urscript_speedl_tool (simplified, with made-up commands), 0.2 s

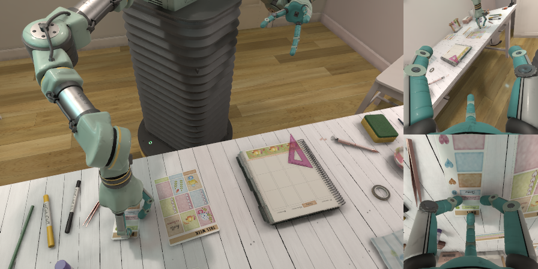R -167 616 281, 0 99 -14, 89 -7 -46, 39, tips 0 -26 145, 24 15 145, -24 14 147. L 285 430 843, -46 29 -84, -89 -12 44, 142, tips 0 82 147, 71 -41 147, -71 -41 147. Camera 632, 1 74 67, 100 -1 0

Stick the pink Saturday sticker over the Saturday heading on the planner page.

right: speedl(in_tool([0.000, 0.001, 0.000, 0.00, 0.00, 0.00]), a=5)
right: rq_move(187)
right: set_thumb([0.000, 0.007, -0.004])
right: set_index([-0.003, -0.004, -0.003])
right: set_middle([0.014, -0.007, -0.005])
left: speedl(in_tool([0.000, -0.002, 0.001, 0.00, 0.00, 0.00]), a=5)
left: rq_move(0)
left: set_thumb([0.000, 0.000, 0.000])
left: set_index([0.000, 0.000, 0.000])
left: set_middle([0.000, 0.000, 0.000])
